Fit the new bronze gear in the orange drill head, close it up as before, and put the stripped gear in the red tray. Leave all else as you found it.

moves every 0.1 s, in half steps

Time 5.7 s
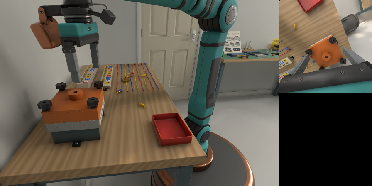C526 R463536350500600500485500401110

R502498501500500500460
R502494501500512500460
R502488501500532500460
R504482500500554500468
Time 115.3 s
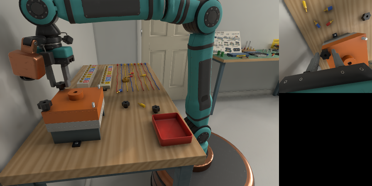C526 R431553368500600500600500498040

R502496501500454500460
R502496501500408500500
R502496501500366500500
R502496501500348500500
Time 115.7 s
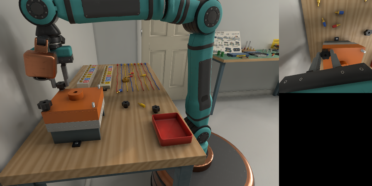C526 R431553368500600500591500541030

R502496501500342500500
R502496501500340500500
R502496501500340500500
R502496501500348500500
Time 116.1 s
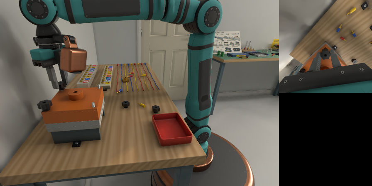C526 R431553368500600500531500595030

R502496501500388500500
R502496501500434500500
hold
R502496501500490500500
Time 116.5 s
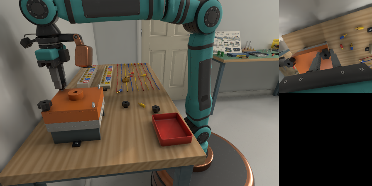C526 R431553368500600500493500600030

hold
hold
hold
R502496501500548500510
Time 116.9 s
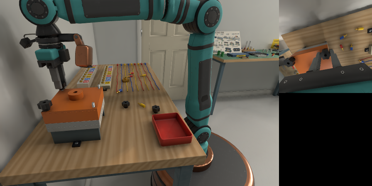C526 R431553368500600500492500600030

R502496501500594500500
R502498501500636500500
R502498501500652500500
R502498501500656500500
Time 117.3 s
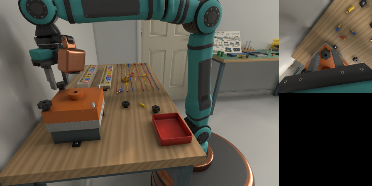C526 R431553368500600500554500584040

R503496502500658500500
R502496504499660502500
R502496504499652502500
R503498502499614502500
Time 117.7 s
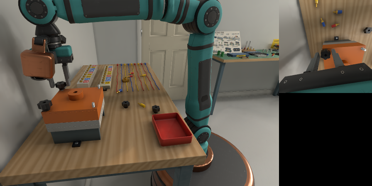C526 R431553368500600500598500518040

R502498501
hold
hold
hold
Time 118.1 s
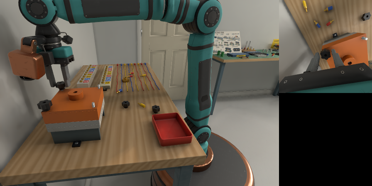C526 R431553368500600500600500498040

hold
R503496502500454500460
R503496502500408500500
R503496502500366500500
R503496502500348500500
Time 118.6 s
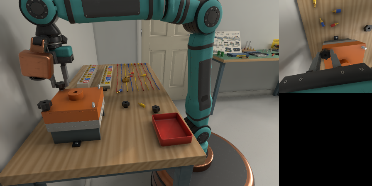C526 R431553368500600500595500532030

R501496503500342500500
R501496503500340500500
R501496503500342500500
R501496503500348500500
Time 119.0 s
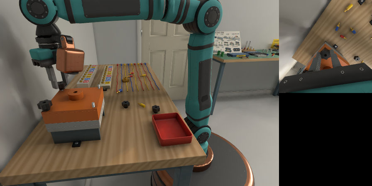C526 R431553368500600500540500591030

R502496501500388500500
R502496501500432500500
hold
hold
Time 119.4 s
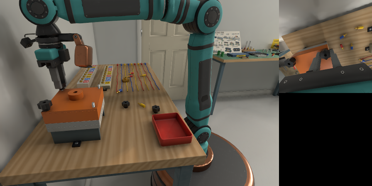C526 R431553368500600500493500600030

hold
hold
R502496501500548500510
R502496501500594500500
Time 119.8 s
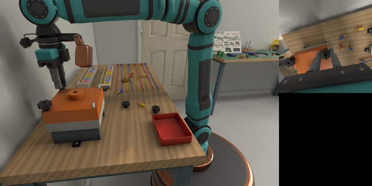C526 R431553368500600500494500600031

R502496501500636500500
R503498502500652500500
R502498504500658500500
R502498504500658500500
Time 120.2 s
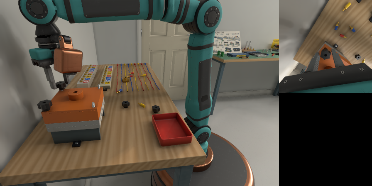C526 R431553368500600500563500578040

R502498501499660502500
R502498501499652502500
R503496502499612502500
R503496502500566500500
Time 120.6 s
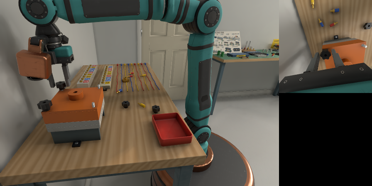C526 R431553368500600500599500510040

R503496502500528500500
hold
R502498501
hold
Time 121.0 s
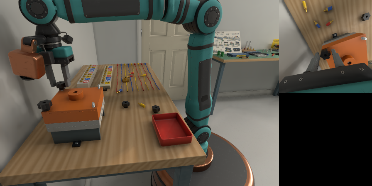C526 R431553368500600500600500498040

R502498501499492502460
R502498501500454500500
R503496502500408500500
R503496502500370500500
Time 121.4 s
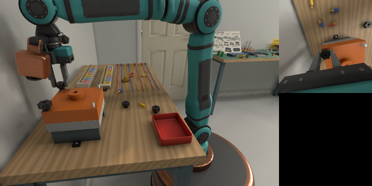C526 R431553368500600500599500515030

R503496502500350500500
R503496502500344500500
R502496501500342500500
R502496501500340500500
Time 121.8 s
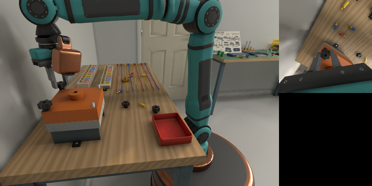C526 R431553368500600500550500587030

R502496501500348500500
R502496501500386500500
hold
hold
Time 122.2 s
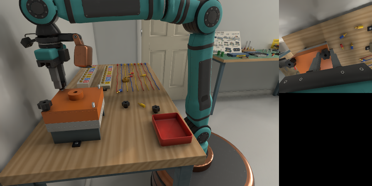C526 R431553368500600500496500600030

hold
hold
hold
R502496501500546500510
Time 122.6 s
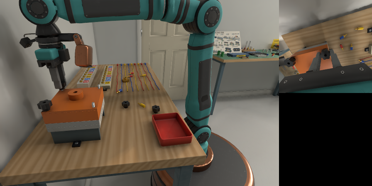C526 R431553368500600500492500600031

R502496501500592500500
R503498502500634500500
R503498502500652500500
R502498504500656500500
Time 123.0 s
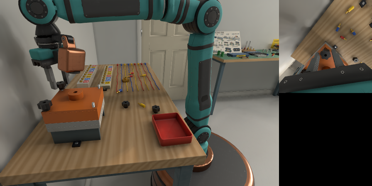C526 R431553368500600500554500584040

R502498504499658502500
R502498504499660502500
R503498502499652502500
R503496502497614501500
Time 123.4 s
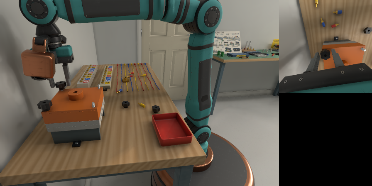C526 R431553368500600500598500518040

hold
hold
R502498501500510500500
R502498501
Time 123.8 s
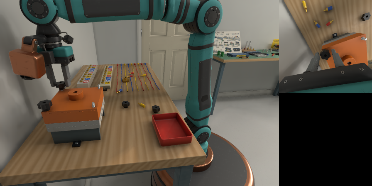C526 R431553368500600499600500498040

hold
hold
R503496502500498500460
hold
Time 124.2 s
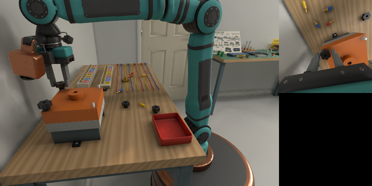C526 R431553368500600500600500497039

hold
hold
R503498502500492500500
R503496502500454500500
R503496502500408500500
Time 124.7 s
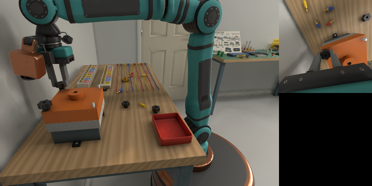C526 R431553368500600500600500503030

R503494502500370500500
R503494502500352500500
R503494502500344500500
R503492502500342500500
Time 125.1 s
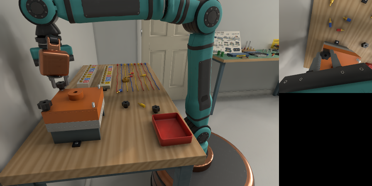C526 R431553368500600500574500567030

R503492502500340500500
R503492502500348500500
R503492502500386500500
hold
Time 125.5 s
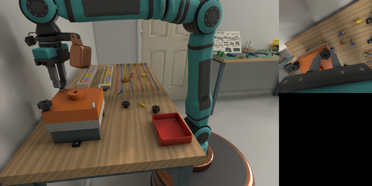C526 R431552368500600500504500600030

hold
hold
hold
hold
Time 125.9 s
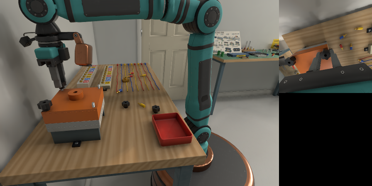C526 R431552368500600500492500600030

R503480502500504500500
R503466502500512500500
R508458507500528500500
R512466512500546500500
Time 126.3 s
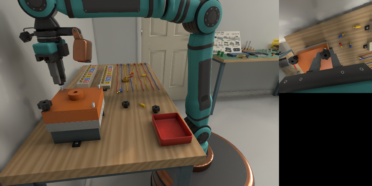C526 R431549368500600500497500600030

R518478520500566500500
R529492529500584500500
R539506540499600502500
R549518550499612502500
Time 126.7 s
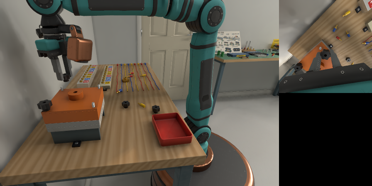C526 R435547372500600500542500591030

R557528557499620502500
R561538562500622500500
R563546566500624500500
R566552569500624500500
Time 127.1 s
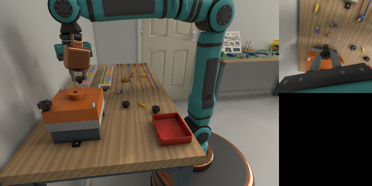C526 R444553381500600500588500547030

R568556570500624500500
R568558570500626500500
R567562568500626500500
R564562564500626500500
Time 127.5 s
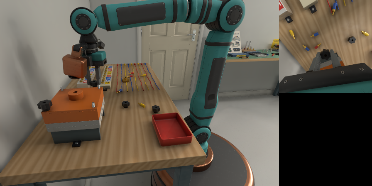C526 R454563392500600500599500483030

R560564559500624500500
R555566556500624500500
R547570546500622500500
R538572539500614500500
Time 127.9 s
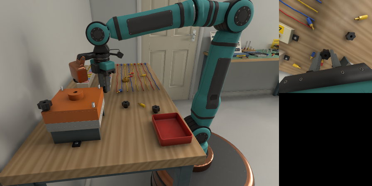C526 R461572399500600499574499433030

R525566524502586501500
R515556514502554501500
R507546504
R503534502
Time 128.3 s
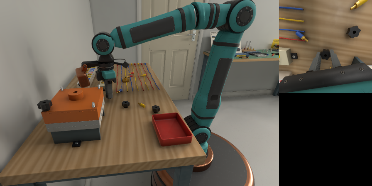C526 R464582402500600500543500410030

R503522499
hold
hold
hold
R502500501500500500516
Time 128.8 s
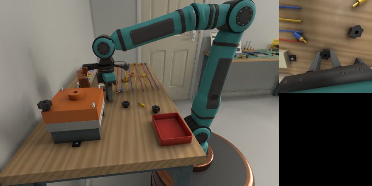C526 R464584402500600500542500409030

hold
hold
hold
R503486499
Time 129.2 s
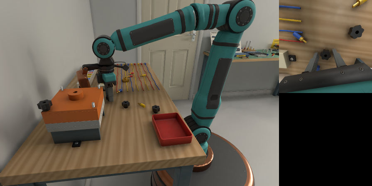C526 R464585402500600500542500409046

R503464499
R503430499
R500394500
R498370492500496500500
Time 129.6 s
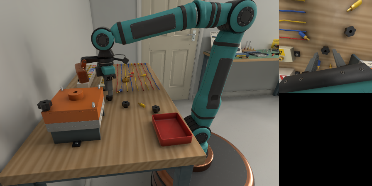C526 R464574402500600500543500409046

R492360479500492500500
R482370452500482500500
R467390422500472500500
R455418396500462500500
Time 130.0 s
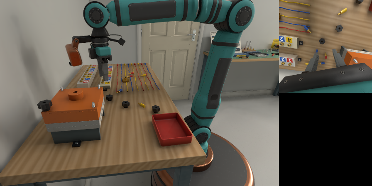C526 R461555395499600500551500414046

R447442378500456500500
R444458367500452500500
R442466363498450499500
R443470361498450499500
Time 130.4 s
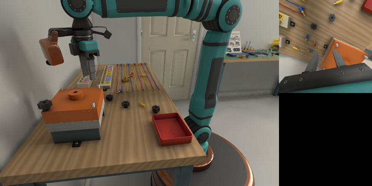C526 R452549375500600500570500429046

R440470362498450499500
R440470362498450499500
R442470363500450500500
R444478364499448502500
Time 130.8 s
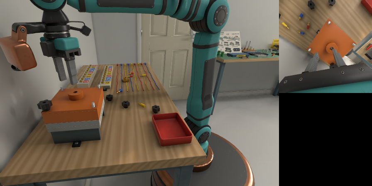C526 R444545357500600500585500447046

R444490367499446502500
R453512388497448501500
R466538420498456499500
R481554454498468499500
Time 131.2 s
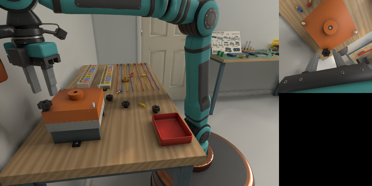C526 R435547338500600500597500474046

R493556480
R498546492
R501528498
hold
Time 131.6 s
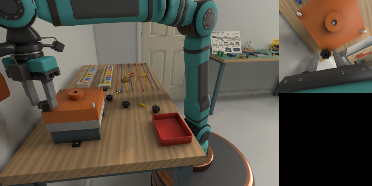C526 R435554336500600500598500480046

hold
hold
hold
R503498502500500500460
R503498502500500500460
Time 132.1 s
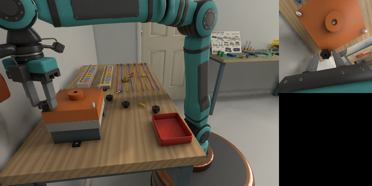C526 R435554336500600500598500480033

R503498502500500500467
hold
R501498503500492500500
R501498503500454500500
R501498503500410500500
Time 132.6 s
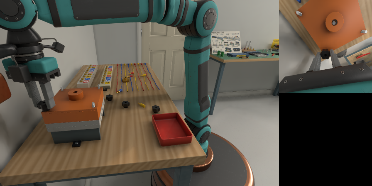C526 R435554336500600500599500484030

R501498503499372502500
R501498503500354500500
R501498503499346502500
R501496503499344502500
